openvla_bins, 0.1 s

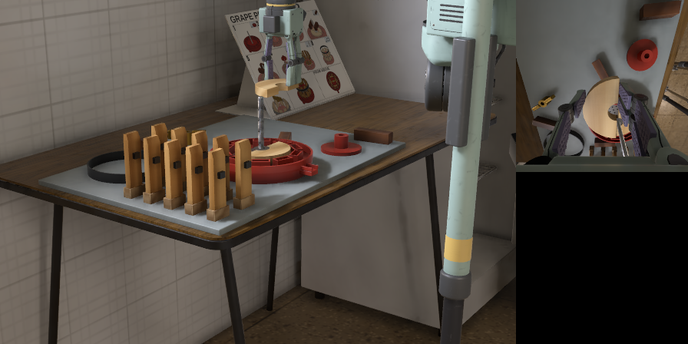R 52 -215 1907, 1 95 31, 81 17 -56, 53. Camera 554, -1 -95 -30

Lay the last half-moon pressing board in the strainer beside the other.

121 124 111 129 129 128 93
